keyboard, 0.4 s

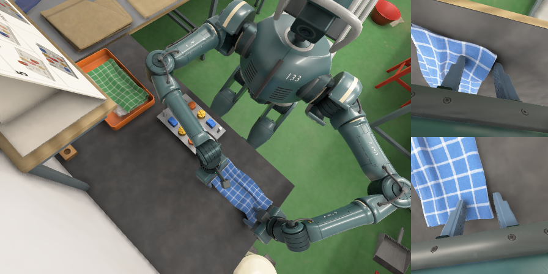R 159 783 135, 26 94 -22, -71 3 -70, 44. L 295 781 7, -23 94 26, -70 3 -71, 45. Base. Camera 800, 15 92 36, 99 -16 0

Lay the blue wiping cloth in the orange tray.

R> f4 w1 L> d1 f4
